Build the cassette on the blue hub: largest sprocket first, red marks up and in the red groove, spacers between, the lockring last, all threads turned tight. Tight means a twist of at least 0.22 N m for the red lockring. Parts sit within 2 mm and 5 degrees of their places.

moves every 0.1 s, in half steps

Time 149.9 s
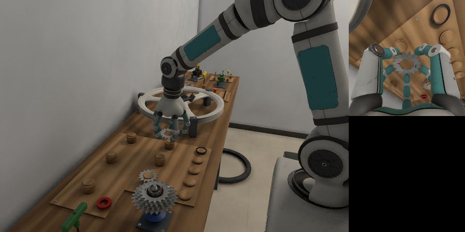C526 R500614451492600506472504404066t500460646i539488646m524533646r476533646l461487647e572497393

R499460435508550531500
R499464432502560534500
R499470429496566537500
R498476428491568537500
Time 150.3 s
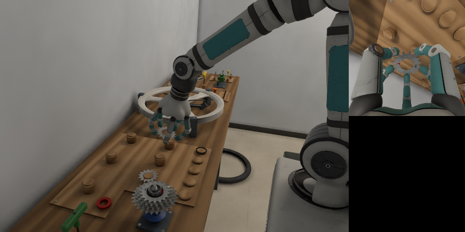C526 R498606437473595517435495424066t500460646i539488646m524533646r476533646l461487647e587492379

R499480426484568535500
R496484426475568529500
R496488426468566525500
R495490428464566520500
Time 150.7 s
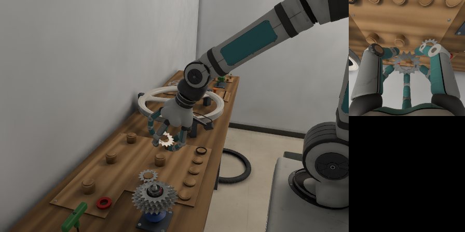C526 R497603421462591519411469466066t500460646i539488646m524533646r476533646l461487647e599492372

R496492426461566515500
R495494425460566507500
R493498426459566500500
R492498428462566492500
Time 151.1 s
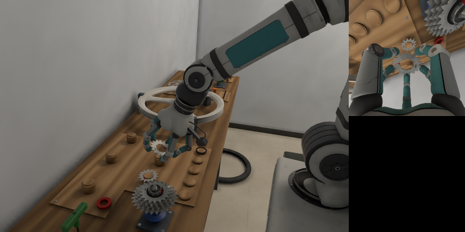C526 R496602404463592512410462521066t500460646i539488646m524533646r476533646l461487647e602492371

R492498428462568483500
R493498426467566477500
R492500428472564474500
R492502428481556474500
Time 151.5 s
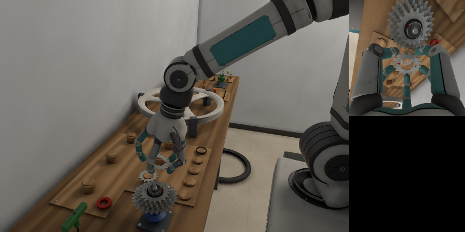C526 R495602388482598504428484568066t500460646i539488646m524533646r476533646l461487647e595492373

R493506429487544474500
R495514436492532477500
R496520449495522483500
R498522469497510491500
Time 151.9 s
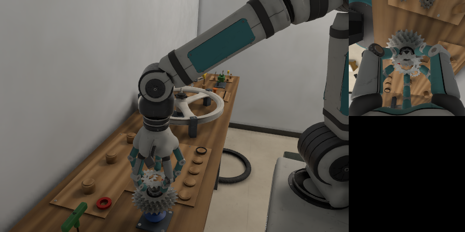C526 R493605374499600500447499585066t500460646i539488646m524533646r476533646l461487647e583493373

R500522486
R502514496500500500500i498500500r502499499l502502499
hold
hold
